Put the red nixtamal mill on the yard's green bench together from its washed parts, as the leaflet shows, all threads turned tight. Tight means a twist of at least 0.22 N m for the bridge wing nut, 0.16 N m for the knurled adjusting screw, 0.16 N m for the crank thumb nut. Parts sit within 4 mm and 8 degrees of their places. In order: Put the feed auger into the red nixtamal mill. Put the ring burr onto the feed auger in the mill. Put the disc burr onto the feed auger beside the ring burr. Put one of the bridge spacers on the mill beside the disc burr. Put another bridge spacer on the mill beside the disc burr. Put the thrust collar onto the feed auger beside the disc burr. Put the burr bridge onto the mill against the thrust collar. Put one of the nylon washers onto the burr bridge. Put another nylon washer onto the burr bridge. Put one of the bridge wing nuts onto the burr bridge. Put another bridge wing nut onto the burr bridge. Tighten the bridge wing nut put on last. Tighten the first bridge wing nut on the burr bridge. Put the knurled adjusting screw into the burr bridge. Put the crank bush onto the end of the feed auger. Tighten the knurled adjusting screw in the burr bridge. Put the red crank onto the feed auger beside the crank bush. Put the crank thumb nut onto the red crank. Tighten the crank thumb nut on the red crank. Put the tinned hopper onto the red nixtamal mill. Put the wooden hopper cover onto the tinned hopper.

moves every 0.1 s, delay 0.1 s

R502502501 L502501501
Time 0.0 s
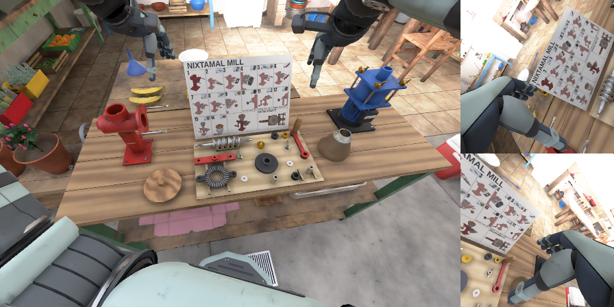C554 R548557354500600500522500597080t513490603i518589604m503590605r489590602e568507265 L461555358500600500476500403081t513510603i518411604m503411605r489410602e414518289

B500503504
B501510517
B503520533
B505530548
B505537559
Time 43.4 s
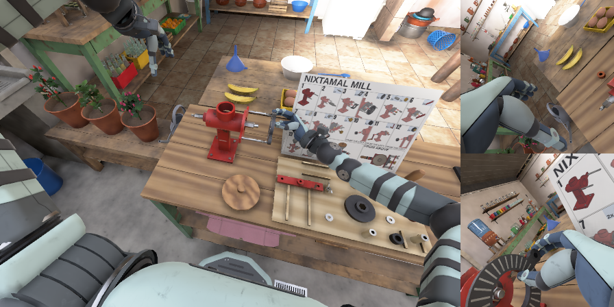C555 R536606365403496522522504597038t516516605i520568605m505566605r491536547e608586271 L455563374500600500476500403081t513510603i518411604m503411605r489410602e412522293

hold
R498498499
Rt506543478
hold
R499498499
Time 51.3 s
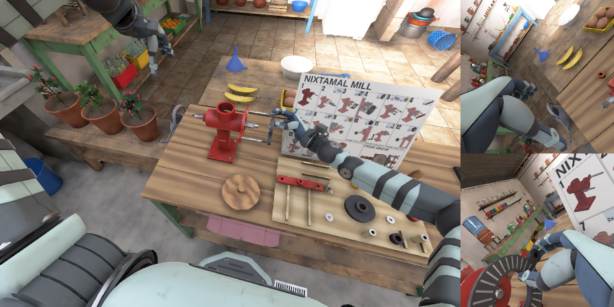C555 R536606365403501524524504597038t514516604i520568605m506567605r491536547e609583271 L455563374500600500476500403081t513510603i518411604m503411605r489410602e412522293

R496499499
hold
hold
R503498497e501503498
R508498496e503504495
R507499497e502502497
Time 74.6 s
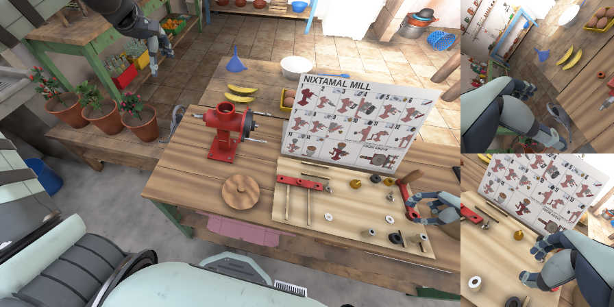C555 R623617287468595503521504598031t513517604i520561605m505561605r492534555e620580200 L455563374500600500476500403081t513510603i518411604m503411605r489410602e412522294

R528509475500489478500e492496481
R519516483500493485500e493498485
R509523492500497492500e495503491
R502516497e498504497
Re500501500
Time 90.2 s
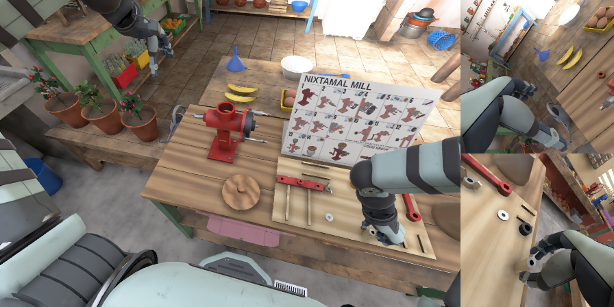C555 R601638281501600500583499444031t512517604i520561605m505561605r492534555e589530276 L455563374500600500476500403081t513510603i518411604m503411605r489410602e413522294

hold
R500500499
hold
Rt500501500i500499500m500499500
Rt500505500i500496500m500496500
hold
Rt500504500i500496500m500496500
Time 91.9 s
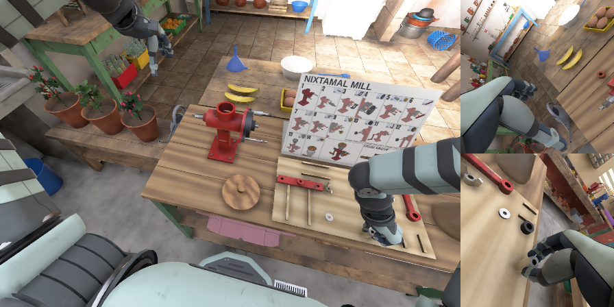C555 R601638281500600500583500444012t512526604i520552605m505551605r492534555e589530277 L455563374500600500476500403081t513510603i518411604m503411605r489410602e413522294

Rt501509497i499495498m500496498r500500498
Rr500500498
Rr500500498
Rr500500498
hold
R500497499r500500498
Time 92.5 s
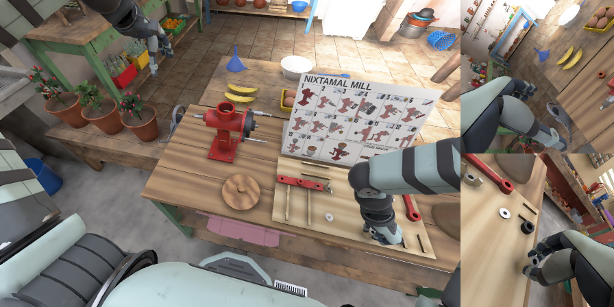C555 R601639281500600500583500444011t513527604i520552605m505550605r492534551e589530277 L455563374500600500476500403081t513510603i518411604m503411605r489410602e413522294

R499482501501499501500
R496468503502499503500
R490470508506496508500r500501499
R484480514509494512500t501510497i499494498m500495498r500501499
R482487517511493514500t501512497r500501499
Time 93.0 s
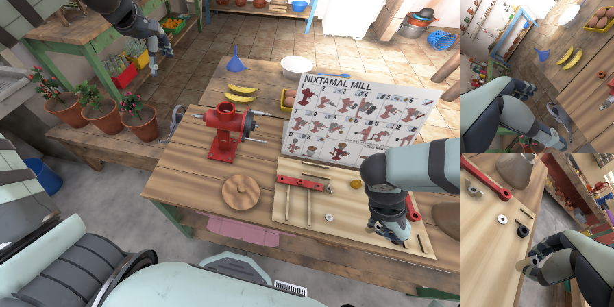C555 R598628284492600506585510448011t513527604i520552605m505550605r492534548e591520264 L455563374500600500476500403081t513510603i518411604m503411605r489410602e413522294

R483490518511493514500t501513496i499493498r500501499e517497474
R483492519511492514500m500494497e519501475
R482492518511492514500r500501499e518503478
R482491517511493513500e518505479
R482491518511493514500e518508481
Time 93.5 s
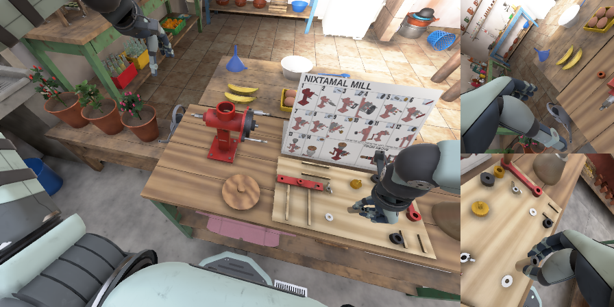C555 R587622295465591523584541465011t513527604i520552605m506551605r492536547e600519251 L455563374500600500476500403081t513510603i518411604m503411605r489410602e413522294

R482492519511492514500
R482492519512492514500
R482492519512493514500
R482492518511493514500
R481493518511492514500
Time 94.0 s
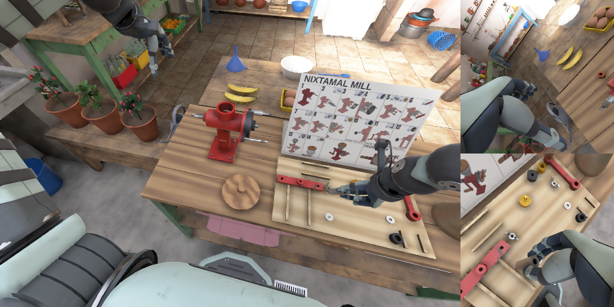C555 R578618305442575533575564485011t513527604i520552605m506551605r492536547e607524243 L455563374500600500476500403081t513510603i518411604m503411605r489410602e413522294

R481493518511493514500
R482493519511493514500
R482492519511493513500
R481492519511493514500
R481493519512492514500t501510497i499494498m499495498
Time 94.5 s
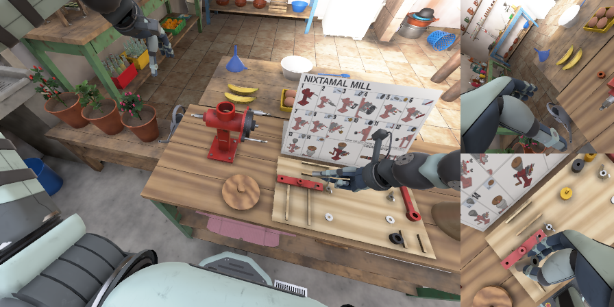C555 R567613316421550536556582510011t513527604i520552605m506551605r492536547e614533241 L455563374500600500476500403081t513510603i518411604m503411605r489410602e412522294

R481493519512492514500t501511496m499494497
R481493519511493514500t501512496i499493498
R481493519511493514500
R480493519511493513500m500494498
R476493520511493513500
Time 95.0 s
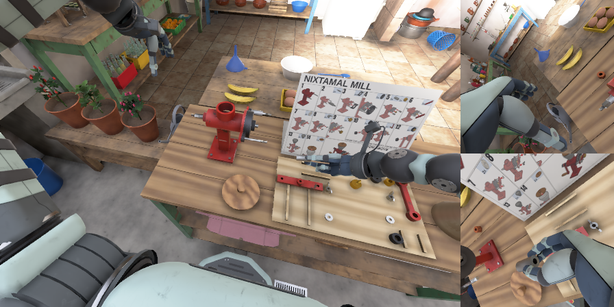C555 R555608328406517530528589536010t513528604i520551605m505550604r492536547e618545247 L455563374500600500476500403081t513510603i518411604m503411605r489410602e412522294

R471494519509494511500
R468496515506496507500
R469497510503498504500
R481499504
R494499500
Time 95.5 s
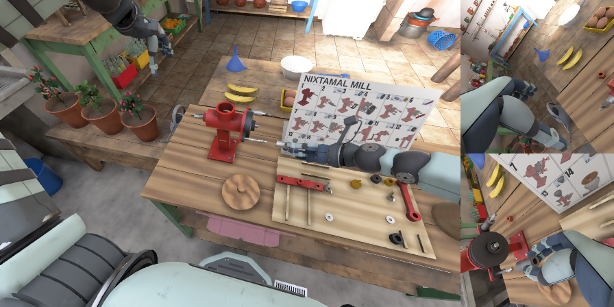C555 R541605336403500523512587548010t513528604i520551605m505550605r492536547e615548257 L455563374500600500476500403081t513510603i518411604m503411605r489410602e412522293

R500499498
hold
hold
hold
R495501500500502499500
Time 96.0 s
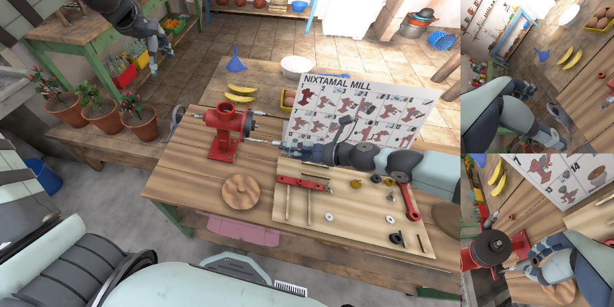C555 R539605336403500523511587548010t513528604i520551605m505550605r492536547e614548259 L455563374500600500476500403081t513510603i518411604m503411605r489410602e412522294

R492501500500503498500
R493501499
R495500500
R496499500
R496499500
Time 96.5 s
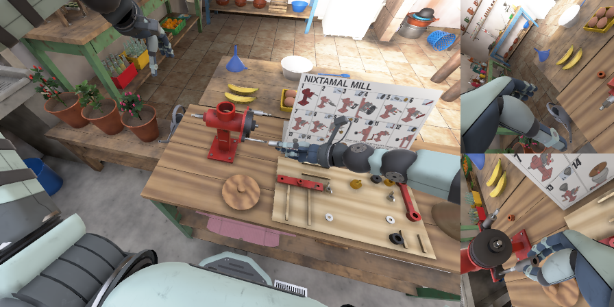C555 R536606337403502526514587548010t513528604i520551605m505550605r492536547e613547260 L455563374500600500476500403081t513510603i518411604m503411605r489410602e413522294

R496499500
R495499500
hold
hold
hold
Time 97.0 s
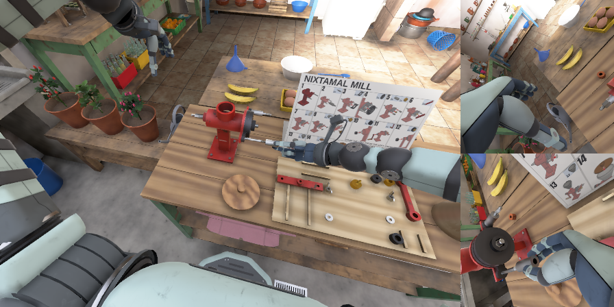C555 R534606337403501526514587548010t513528604i520551605m505550605r492536547e612547262 L455563374500600500476500403081t513510603i518411604m503411605r489410602e413522294

R490500501
R480499503
R476499505
R476499505
R478500504
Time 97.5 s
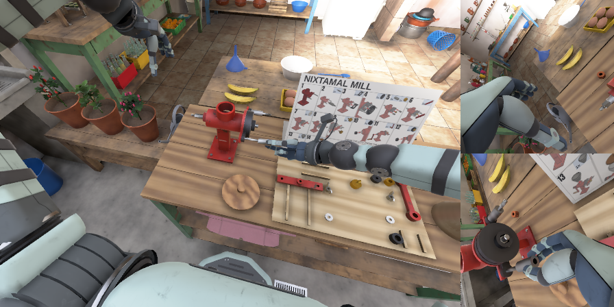C555 R526606339403501526514587548010t513528604i520551605m505550605r492536547e607546269 L455563374500600500476500403081t513510603i518411604m503411605r489410602e413522294

R482500503
R487499503
R491499502t500509497i499495498m500496498
R495500500t500503499i500498499m500498499
Rt501500500i500501500m500501500
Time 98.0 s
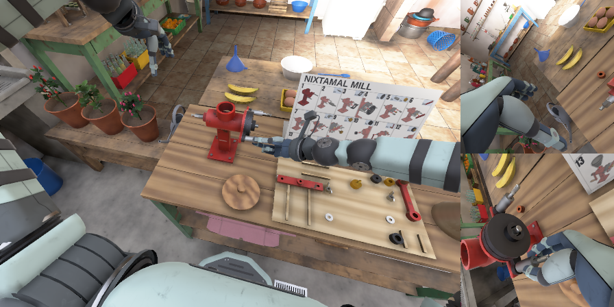C555 R519606341403501526514587548011t512527604i520551605m505550605r492536547e603546273 L455563374500600500476500403081t513510603i518411604m503411605r489410602e413522294

Rt501500500
Ri500501500m500501500
Rt500499500i500501500m500501500
Rt500497500i500503500m500504500
Rt499493500i500508500m500508500r500499502
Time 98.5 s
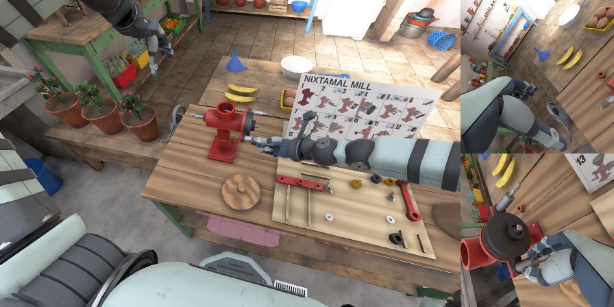C555 R518606341403501526514587548014t513525604i521553605m505552605r492536547e603546273 L455563374500600500476500403081t513510603i518411604m503411605r489410602e413522294

Rt500492500m500508500r500498505
Rt500495500r500498505
Ri499502500r500499505
Rr500500504
hold
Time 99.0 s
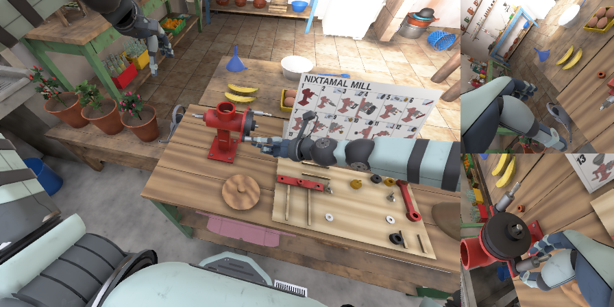C555 R518606341403501526514587548030t513518604i520561605m505561605r492534553e603546273 L455563374500600500476500403081t513510603i518411604m503411605r489410602e413522294

hold
Rr500500501
hold
hold
hold
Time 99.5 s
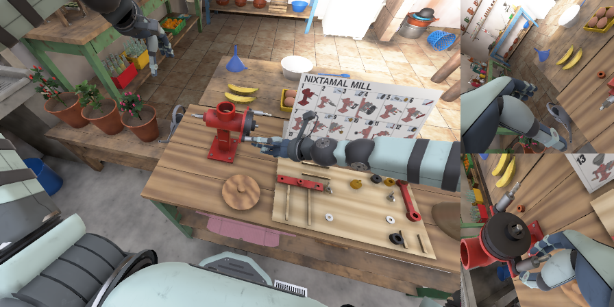C555 R518606341403501526514587548031t513517604i520561605m505561605r492534555e603546273 L455563374500600500476500403081t513510603i518411604m503411605r489410602e413522294

hold
hold
hold
hold
hold
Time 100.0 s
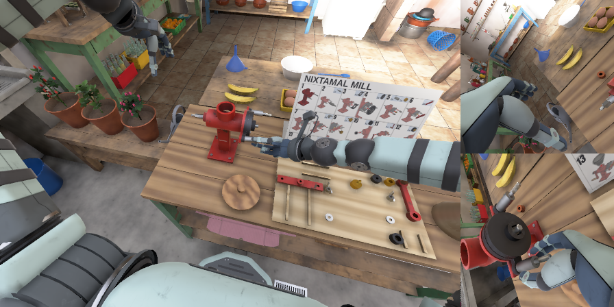C555 R518606341403501526514587548031t513517604i520561605m505561605r492534555e603546273 L455563374500600500476500403081t513510603i518411604m503411605r489410602e413522294

hold
hold
hold
hold
hold
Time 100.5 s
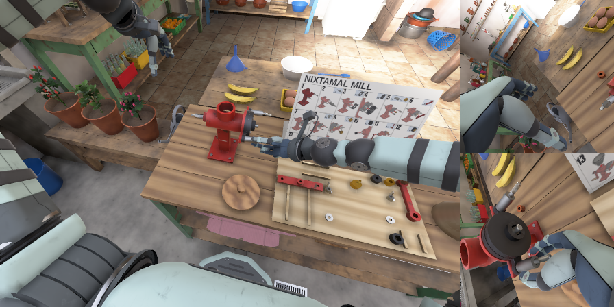C555 R518606341403501526514587548031t513517604i520561605m505561605r492534555e603546273 L455563374500600500476500403081t513510603i518411604m503411605r489410602e413522294

R519499495
R537499490500499499500t500498500i500502500m501503500
R548500488502497496500t500495500i500506500m501506500
R551501489504494493500
R549502492507490488500
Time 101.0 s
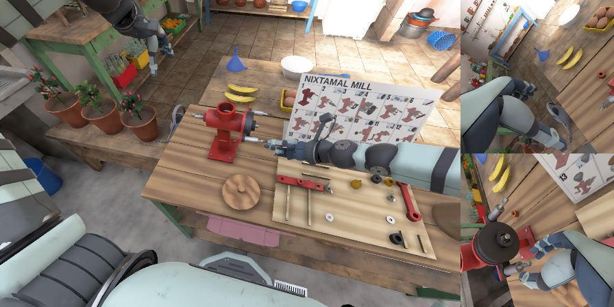C555 R534607337403505523516585550037t512515604i520565605m506565605r492534555e612545261 L455563374500600500476500403081t513510603i518411604m503411605r489410602e412522294

R545504494508487484500e507495483
R542504495509486482500
R541504495509485481500
R540504495510484481500
R539504495510485481500
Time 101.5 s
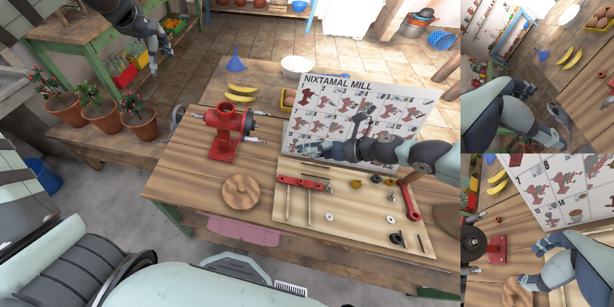C555 R556609334405530504525571565041t512513604i520567605m506567605r492534555e614542255 L455563374500600500476500403081t513510603i518411604m503411605r489410602e413522294

R539504495509485481500
R539504495509485481500
R539504495510485481500
R538504494509485481500
R538504494509485481500
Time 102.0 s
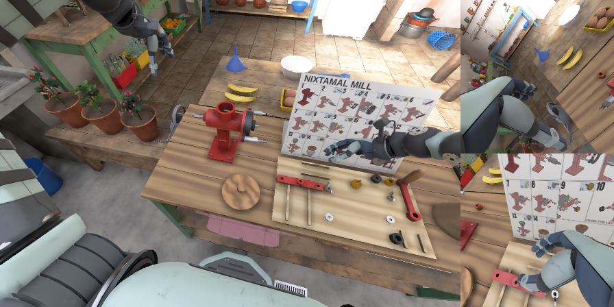C555 R580614331425565486525546585041t512513604i520567605m506567605r492534555e611534253 L455562374500600500476500403081t513510603i518411604m503411605r489410602e412522294

R538505494509485481500
R537505494509485481500
R537505493510485481500
R537505493510485482500
R538506493509485481500
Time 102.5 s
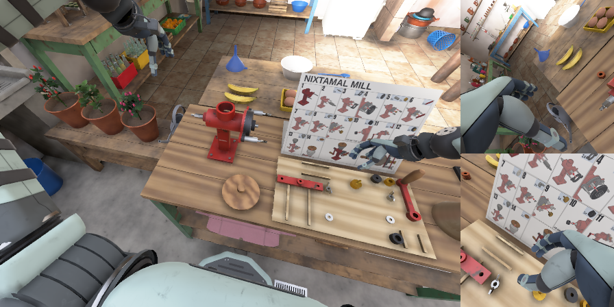C555 R600617328454587483513525596041t512513604i520567605m506567605r492534555e609531252 L455562374500600500476500403081t513510603i518411604m503411605r489410602e412522294

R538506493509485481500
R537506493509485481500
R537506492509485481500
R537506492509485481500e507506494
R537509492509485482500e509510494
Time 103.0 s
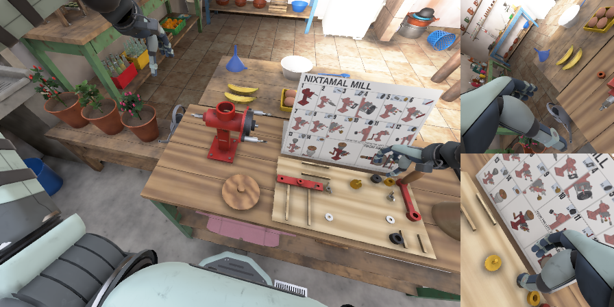C555 R624622325495600493488506599041t512513604i520567605m506567605r492534555e610531249 L455562374500600500476500403081t513510603i518411604m503411605r489410602e412522294

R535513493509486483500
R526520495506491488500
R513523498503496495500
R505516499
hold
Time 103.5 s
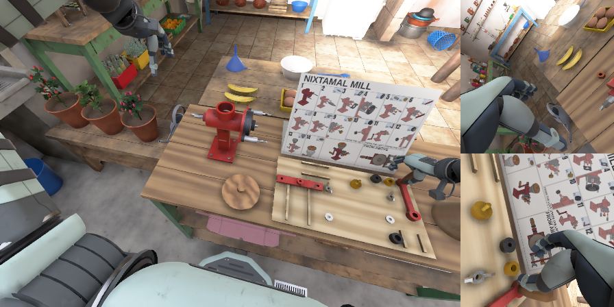C555 R639631323516599505472500596041t512513604i520567605m506567605r492534555e614539250 L455562374500600500476500403081t513510603i518411604m503411605r489410602e412522294

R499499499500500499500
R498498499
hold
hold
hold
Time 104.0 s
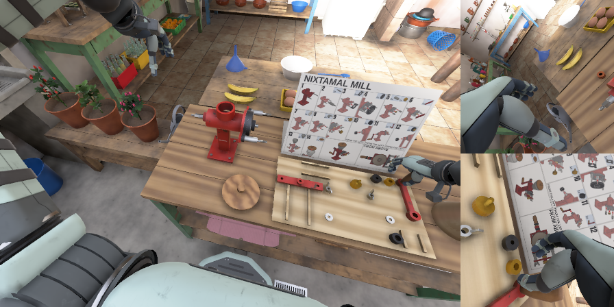C555 R639632324517598505472500596041t512513604i520567605m506567605r492534555e614538250 L455562374500600500476500403081t513510603i518411604m503411605r489410602e412522294

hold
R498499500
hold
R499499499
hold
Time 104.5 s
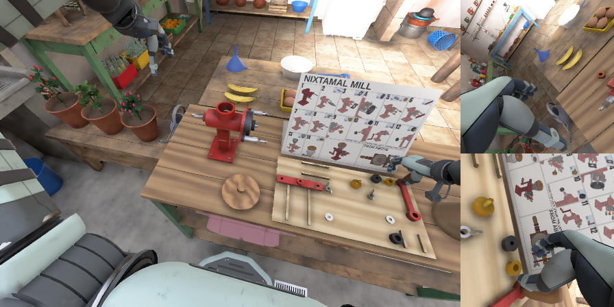C555 R639632324517598505472500596041t512513604i520567605m506567605r492534555e614538250 L455563374500600500476500403081t513510603i518411604m503411605r489410602e412522294

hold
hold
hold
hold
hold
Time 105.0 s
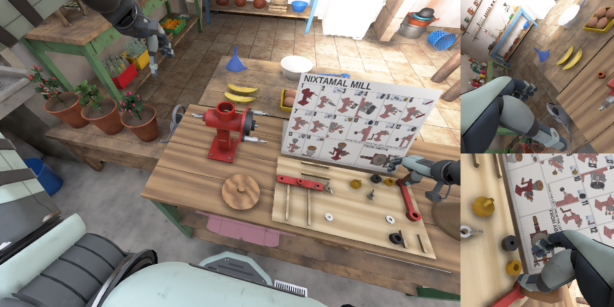C555 R639632324517598505472500596041t512513604i520567605m506567605r492534555e614538250 L455562374500600500476500403081t513510603i518411604m503411605r489410602e412522294

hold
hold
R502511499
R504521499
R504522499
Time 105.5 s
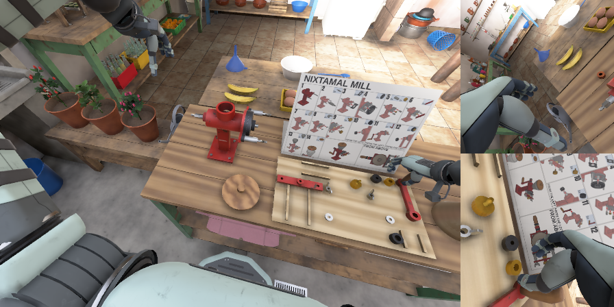C555 R639635324517598505472500596041t512513604i520567605m506567605r492534555e615542252 L455562374500600500476500403081t513510603i518411604m503411605r489410602e413522294

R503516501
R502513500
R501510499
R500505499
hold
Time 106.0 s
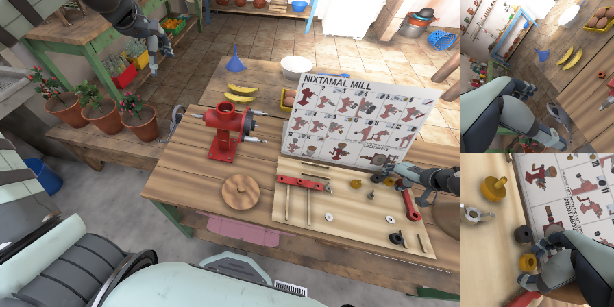C555 R641643324517598505472500596041t512513604i520567605m506567605r492534555e616547254 L455562374500600500476500403081t513510603i518411604m503411605r489410602e412522294

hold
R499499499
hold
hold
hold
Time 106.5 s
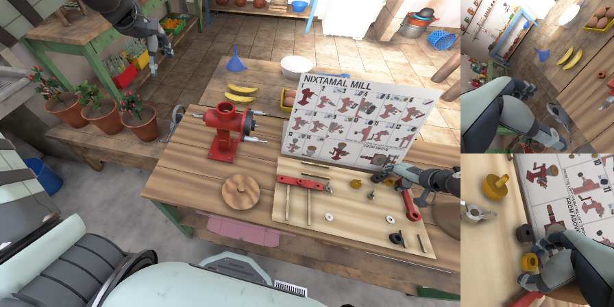C555 R641643324517598505472500596041t512513604i520567605m506567605r492534555e616547254 L455562374500600500476500403081t513510603i518411604m503411605r489410602e412522294

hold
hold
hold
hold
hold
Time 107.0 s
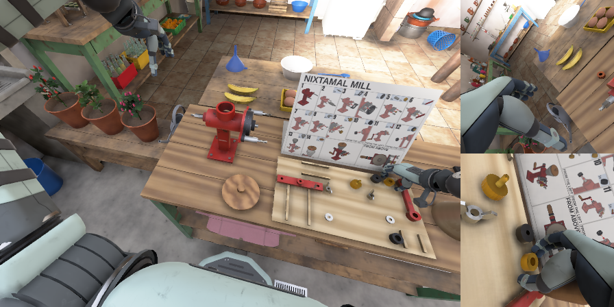C555 R641643324517598505472500596041t512513604i520567605m506567605r492534555e616547254 L455562374500600500476500403081t513510603i518411604m503411605r489410602e412522294

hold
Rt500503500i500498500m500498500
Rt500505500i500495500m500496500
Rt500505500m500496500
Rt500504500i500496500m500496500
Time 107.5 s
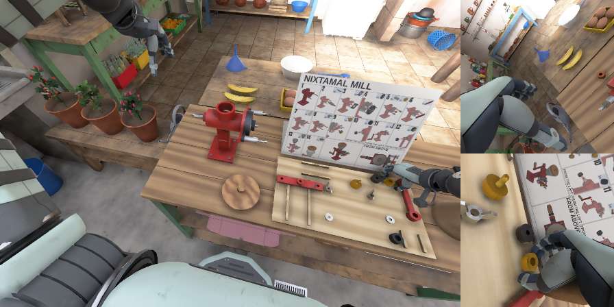C555 R641643324517598505472500596037t513515604i520565605m506565605r492534555e616547254 L455562374500600500476500403081t513510603i518411604m503411605r489410602e412522294

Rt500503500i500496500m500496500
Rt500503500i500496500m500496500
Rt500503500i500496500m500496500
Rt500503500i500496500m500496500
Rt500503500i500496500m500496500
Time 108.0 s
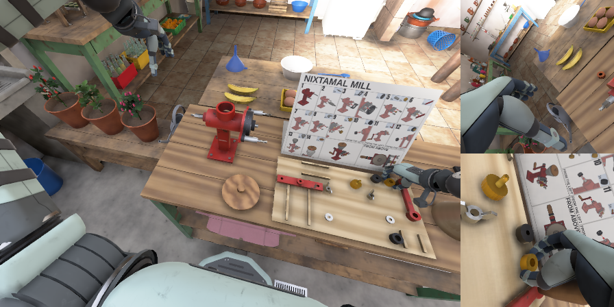C555 R641643324517598505472500596025t513520604i520558605m506558605r492534555e616547254 L455562374500600500476500403081t513510603i518411604m503411605r489410602e412522294

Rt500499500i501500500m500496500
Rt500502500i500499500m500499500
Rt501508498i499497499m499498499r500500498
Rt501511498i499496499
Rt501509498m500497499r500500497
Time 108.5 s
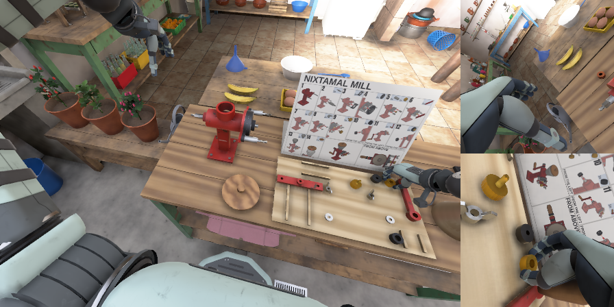C555 R641643324517598505472500596022t513522604i520556605m505556605r492534554e616547254 L455562374500600500476500403081t513510603i518411604m503411605r489410602e412522294

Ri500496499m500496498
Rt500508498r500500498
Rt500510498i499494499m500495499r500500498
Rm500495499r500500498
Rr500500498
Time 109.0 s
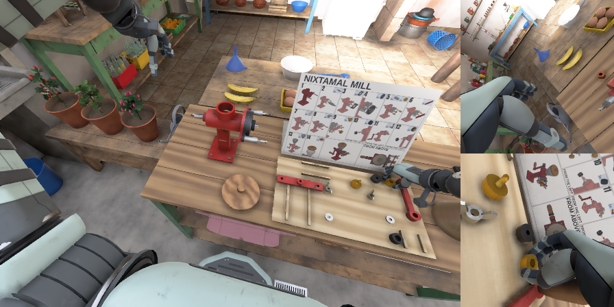C555 R641643324517598505472500596021t513522604i520556605m505556605r492534551e616547254 L455562374500600500476500403081t513510603i518411604m503411605r489410602e412522294

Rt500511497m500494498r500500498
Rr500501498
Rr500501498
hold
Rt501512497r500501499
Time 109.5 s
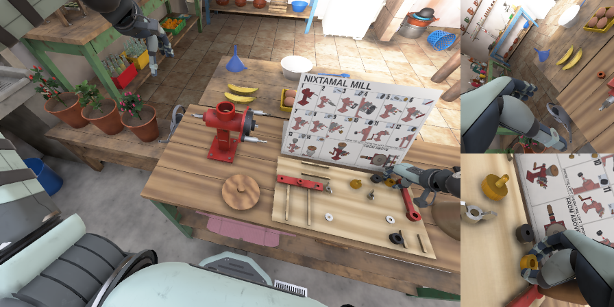C555 R641643324517598505472500596020t513522604i520556605m505556605r492535548e616547254 L455562374500600500476500403081t513510603i518411604m503411605r489410602e412522294

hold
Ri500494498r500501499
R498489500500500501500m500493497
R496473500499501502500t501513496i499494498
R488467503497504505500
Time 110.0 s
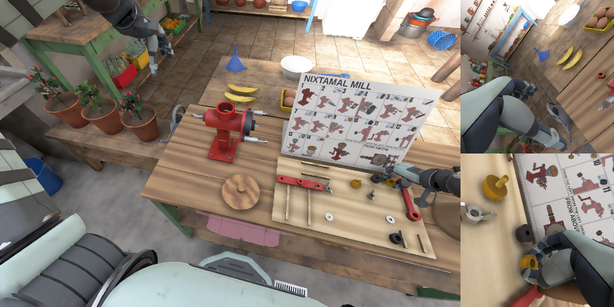C555 R641642324516599505472500596020t513522604i520555605m505556605r492536547e616546254 L455563374500600500476500403081t513510603i518411604m503411605r489410602e412522294

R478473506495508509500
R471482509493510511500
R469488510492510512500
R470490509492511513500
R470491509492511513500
